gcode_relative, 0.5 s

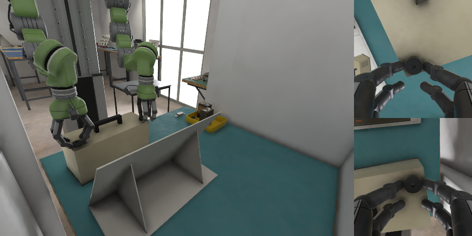R 511 -229 160, 0 -1 -100, -9 -100 1, 25, tips 18 -20 146, 18 21 146, -18 21 146, -18 -21 146. L 521 51 161, 0 0 -100, -94 33 0, 26, tips 18 21 146, 18 -21 146, -18 -21 146, -18 20 147. Base. Camera 1054 -349 494, -59 67 -45, 72 69 7

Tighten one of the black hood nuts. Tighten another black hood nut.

T1 G91 G1 X0.0 Y0.0 Z0.0 A0.0 B0.0 C0.0 S6.0
T1 M100 (thumb) 0.0 26.2 -14.2
T1 M100 (index) 0.0 -36.0 -21.6
T1 M100 (middle) 0.0 -36.4 -21.2
T1 M100 (ring) 0.0 36.7 -21.2
T2 G91 G1 X-0.2 Y0.3 Z0.3 A0.0 B0.0 C0.0 S6.7
T2 M100 (thumb) 0.0 -20.4 -9.6
T2 M100 (index) 0.0 29.4 -15.5
T2 M100 (middle) 0.0 28.7 -14.5
T2 M100 (ring) 0.0 -28.9 -15.5
